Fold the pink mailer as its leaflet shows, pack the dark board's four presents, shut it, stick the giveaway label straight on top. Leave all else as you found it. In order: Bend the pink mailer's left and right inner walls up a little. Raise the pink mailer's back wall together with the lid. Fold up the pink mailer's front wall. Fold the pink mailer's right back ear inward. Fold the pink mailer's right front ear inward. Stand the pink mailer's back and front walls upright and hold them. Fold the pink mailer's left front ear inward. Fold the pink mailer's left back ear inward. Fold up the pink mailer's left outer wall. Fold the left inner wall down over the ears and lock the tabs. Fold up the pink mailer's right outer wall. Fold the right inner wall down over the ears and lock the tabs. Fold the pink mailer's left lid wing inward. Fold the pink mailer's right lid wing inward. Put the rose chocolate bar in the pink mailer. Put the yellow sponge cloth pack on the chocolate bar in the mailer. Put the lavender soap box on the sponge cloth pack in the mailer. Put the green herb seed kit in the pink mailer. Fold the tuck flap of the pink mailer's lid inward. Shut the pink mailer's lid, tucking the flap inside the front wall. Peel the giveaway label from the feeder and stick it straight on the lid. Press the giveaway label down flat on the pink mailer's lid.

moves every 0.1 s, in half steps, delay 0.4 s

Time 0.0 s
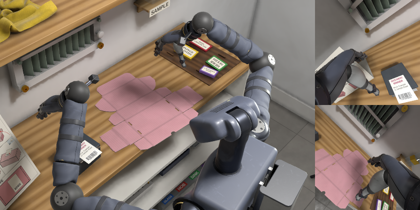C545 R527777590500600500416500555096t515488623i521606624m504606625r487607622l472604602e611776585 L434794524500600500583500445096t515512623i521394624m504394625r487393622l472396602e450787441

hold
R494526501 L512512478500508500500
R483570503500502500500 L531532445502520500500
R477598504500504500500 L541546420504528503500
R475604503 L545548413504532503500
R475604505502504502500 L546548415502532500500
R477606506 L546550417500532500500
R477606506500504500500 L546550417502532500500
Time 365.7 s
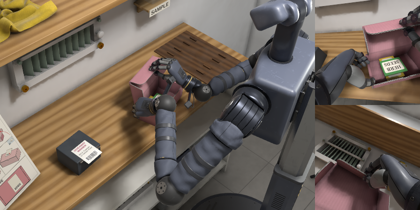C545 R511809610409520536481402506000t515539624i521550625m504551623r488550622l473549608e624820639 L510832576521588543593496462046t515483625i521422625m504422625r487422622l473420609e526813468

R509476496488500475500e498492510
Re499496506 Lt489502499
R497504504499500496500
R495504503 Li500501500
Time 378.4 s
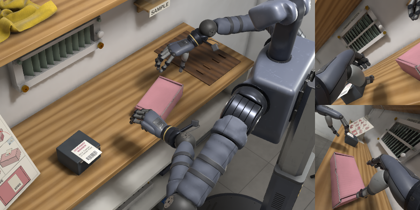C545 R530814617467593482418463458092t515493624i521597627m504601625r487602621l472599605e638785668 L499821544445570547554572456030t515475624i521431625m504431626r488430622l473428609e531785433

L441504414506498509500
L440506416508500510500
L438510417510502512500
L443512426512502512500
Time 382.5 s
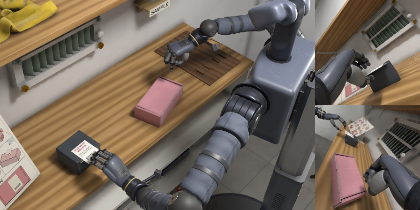C545 R531813617467593482417463458000t521544580i517546624m506544574r490540566l478538560e639784668 L465832512429543556533590474030t515475624i521431625m504431626r487430622l473428609e533778429

hold
L500500500
hold
Lt500497500i500502500m500504499r500503500l500502500
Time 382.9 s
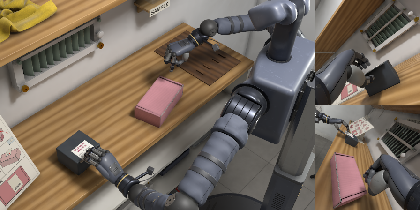C545 R531813617467593482417463458000t521544580i518546624m506544574r490540566l478538560e639785668 L460833517429542557533591474030t515475624i521431625m504431626r487430622l473428609e531782432

Lt500495500i500504500m500506499r500505500l500505500
Lt500495500m500506500r500505500l500505500
Lt500495500i500504500m500505500r500505500l500505500
Lt500496500i500504500m500505500r500505500l500505500
Lt500496500i500504500m500505500r500505500l500505500
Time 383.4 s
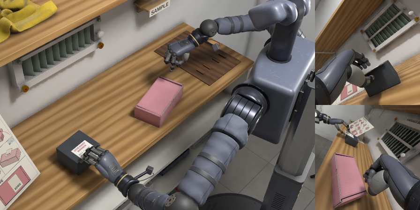C545 R531813617467593482417463458000t521544580i518546624m506544574r490540566l478538560e639785668 L460833517429542556533591474029t515475624i521431625m504432626r487431622l473429609e531783432

Lt500496500i500504500m500505500r500505500l500505500
Lt500496500i500504500m500505500r500505500l500505500
Lt500496500i500504500m500505500r500505500l500505500
Lt500496500i500504500m500505500r500506500l500505500
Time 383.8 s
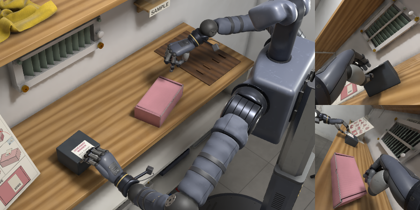C545 R531813617467593482417463458000t521544580i518546624m506544574r490540566l478538560e639785668 L460833517429542556533591474016t515469624i521436625m504439625r487437622l472435609e531783432

Lt500495500i500505500m500504500r500505500l500505500
Lt500497500i500505500m500500499l500504500
Lt500501500i500505500m500500499
Lt500497499i500501500m500503499r500504500l501504500
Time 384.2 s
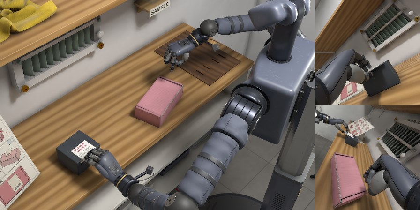C545 R531813617467593482417463458000t521544580i518546624m506544574r490540566l478538560e639785668 L460833517429542556533591474005t515464624i521442625m504446626r487444622l472442609e531782432

Lt500493498i500502499m500504499r500502499
Lt501490497m500504499
Li500502499r501503499l500501500
Lr501502499
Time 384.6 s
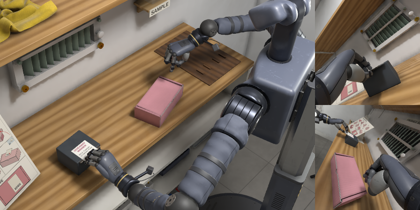C545 R531813617467593482417463458000t521544580i518546624m506544574r490540566l478538560e639785668 L460832517429542556533591474001t515462625i521446626m504446625r487448622l472447609e531782432

Li500503499
Lr500503499
hold
hold
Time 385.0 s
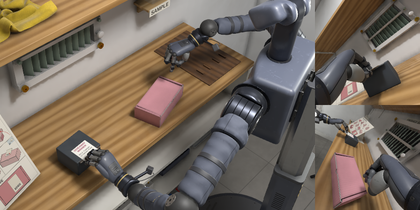C545 R531813617467593482417463458000t521544580i518546624m506544574r490540566l478538560e639785668 L460832517429542556533591474000t515460624i521446625m504447626r487448622l473450609e531782432

L502492498
L507480495
L510474492
L512470490
L512470492t500495499
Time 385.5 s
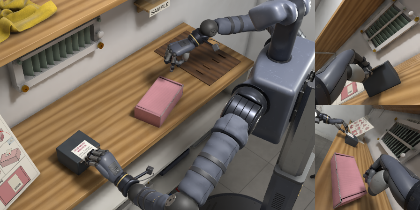C545 R531813617467593482417463458000t521544580i518546624m506544574r490540566l478538560e639785668 L460832517429542556533591474000t515460624i521447625m504447626r487449622l472450609e531782432

L512470492
R496502501500496502500 L521462488
R489504502500492502500 L534450484
R487504502497490504500 L541456499500498500500
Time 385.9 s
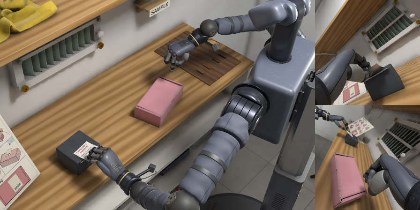C545 R531813617467593482417463458000t521544580i518546624m506544574r490540566l478538560e639785668 L462827515429542556533591474000t515459624i521447625m504448626r487451621l472450609e531777429

R487504504497490504500 L541472522
R487504504497490504500 L545486551500496500500
R485502503497488504500 L555494575500494502500
R485504503497488504500 L561498587500492502500
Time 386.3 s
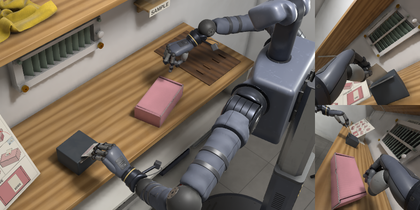C545 R529814617467592480419462455000t521544580i518546624m506544574r490540566l478538560e638785668 L468818512429542556533591474000t515459624i521446625m504448626r487451621l472450609e532767426

R485504503497490504500 L563498589500492500500
R487504504497490504500 L562498591500492500500
R487504502497490504500 L562498591500494500500e509604550
R485504503497490504500 L562498591500494500500e511604563
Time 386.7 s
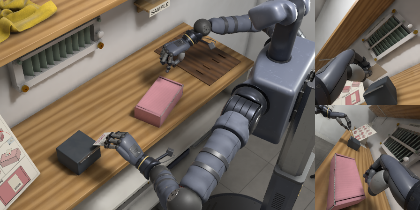C545 R526814618466591476425458449000t521544580i518546624m506544574r490540566l478538560e635786668 L478815524427542553534591475000t515459624i521446625m504448626r487451621l472450609e532770427

R485504503497490504500 L563498589500494500500
R485504503497490504500 L563498589500494500500
R487504502497488504500 L563498589500494500500
R487504502497488504500 L560498591500492502500e534588602
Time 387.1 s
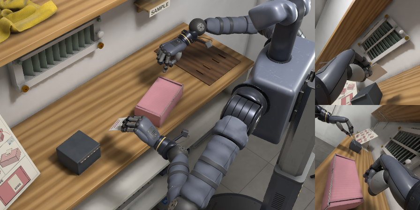C545 R523815618466590471430456444000t521544580i518546624m506544574r490540566l478538560e632789666 L492815543424542549536591477000t515459624i521446625m504448626r487451621l472450609e534792435

R485504503497490504500 L560500591500492500500e535576608
R485504503497490504500 L558502592500494500500e537564609
R485502503497490504500 L556508594e539552607
R487502504497490504500 L549514597500498500500e537540605
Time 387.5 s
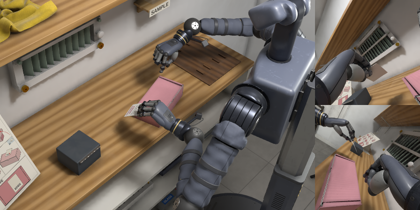C545 R520816618466588467436453440000t521544580i518546624m506544574r490540566l478538560e628792665 L505814562421542545537591479000t515459624i521446625m504448626r487451621l472450609e540814452

R487504502497490504500 L543522598e534528602
R486504501497488504500 L541524597i499504498e531518597
R485504503498488502500 L537524594
R489502502500494502500 L525518564
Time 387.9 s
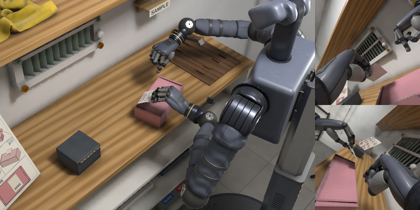C545 R517817619467586462442450436000t521544580i518546624m506544574r490540566l478538560e624794663 L517816582419542541537591481000t515459624i521446625m504448626r487451621l472450609e548828476

L510506524
L502500500
hold
hold
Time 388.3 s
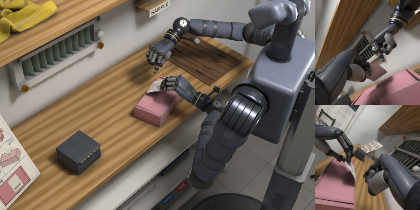C545 R514817620468585458448447433000t521544580i518546624m506544574r490540566l478538560e618796661 L526821602419542540538591481000t515459624i521447625m504448626r487451621l472450609e555833497

hold
hold
R502500500
R502500500
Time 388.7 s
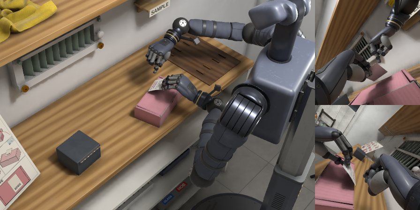C545 R514817619467585458449447432000t521544580i518546624m506544574r490540566l478538560e618797661 L526821603419542541538591481000t515459624i520447625m504448626r487451621l472450609e557833500

hold
hold
R498516487 L502510500493502505500
R499530475500498500500e497510493 L506520499486506508500
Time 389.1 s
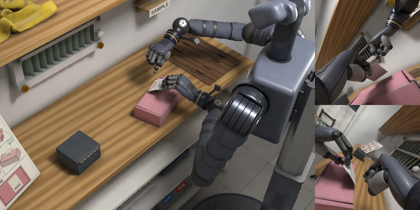C545 R514817620468585458448447433000t521544580i518546624m506544574r490540566l478538560e618797661 L526821603419542541538591481000t515459624i520447625m504448626r487451621l472450609e557833500

R498536467e498512491 L507524497487506504500
R497532471 L507522497492502499500
R500534476 L509522498494500497500
R501532484 L511520496495500495500
R502534488 L507512497497500495500
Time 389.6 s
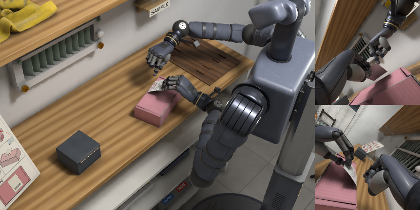C545 R514822616468585458449447432000t521544580i518546624m506544574r490540566l478538560e617798659 L527824603419542540534590474000t515459624i520447625m504448626r487451621l472450609e556833498

R502532490
R503524494 L498500500
R502516498 L498500502
R500512500 L498500502
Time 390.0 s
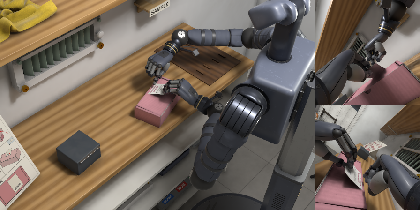C545 R514828612468585458449447432000t521544580i518546624m506544574r490540566l478538560e617801657 L528828603420546539536589471000t515459624i520447625m504448626r487451621l472450609e557833497

R500514500i499502501 L498502502
hold
R500512500500500498500
Ri500501500
